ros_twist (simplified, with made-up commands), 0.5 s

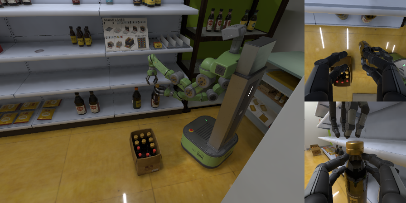R 582 229 563, 92 40 -1, 40 -92 0, 24, tips 18 -19 145, 18 21 145, -18 34 146, -18 -31 146. L 625 273 637, -1 0 -100, -42 -91 0, 38, tips 19 27 147, 18 -27 147, -18 -27 147, -18 27 147. Base. Camera -497 1189 1489, 61 -51 -60, -62 -78 3

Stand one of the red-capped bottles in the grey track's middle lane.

right_twist: {linear: {x: -0.001, y: -0.145, z: 0.182}, angular: {x: 0.00, y: 0.00, z: -0.23}}
right_gripper: {position: 0.010}
right_thumb: {thumb_x: 0.000, thumb_y: 0.000, thumb_z: 0.000}
right_index: {index_x: 0.000, index_y: 0.000, index_z: 0.000}
right_middle: {middle_x: 0.000, middle_y: 0.000, middle_z: 0.000}
right_ring: {ring_x: 0.000, ring_y: 0.000, ring_z: 0.000}
left_twist: {linear: {x: -0.109, y: 0.095, z: -0.080}, angular: {x: 0.00, y: 0.00, z: -0.72}}
left_gripper: {position: 0.038}
left_thumb: {thumb_x: 0.000, thumb_y: 0.000, thumb_z: 0.000}
left_index: {index_x: 0.000, index_y: 0.000, index_z: 0.000}
left_middle: {middle_x: 0.000, middle_y: 0.000, middle_z: 0.000}
left_ring: {ring_x: 0.000, ring_y: 0.000, ring_z: 0.000}
cmd_vel: {linear: {x: 0.000, y: 0.000}, angular: {z: 0.000}}
